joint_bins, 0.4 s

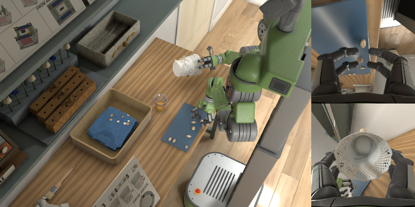R joints 50 -9 53 7 137 -135 58, 437 -246 161, 57 81 14, 63 -32 -71, 112, tips 19 -64 147, 18 64 147, -18 64 147, -18 -62 147. L joints -58 -38 73 45 25 -116 88, 262 15 32, 6 34 -94, -99 16 0, 20, tips 19 18 131, 18 -18 130, -18 -18 130, -18 18 130. Torso joints 824. Base. Camera -22 1138 1606, 28 -55 -78, -87 -49 3

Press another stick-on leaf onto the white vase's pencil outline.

128 128 128 128 128 128 128 196 128 128 128 128 128 128 128 128 128 128 128 128 128 135 119 124 123 137 123 40 128 128 128 128 128 128 128 128 128 128 128 128 128 128 128 128
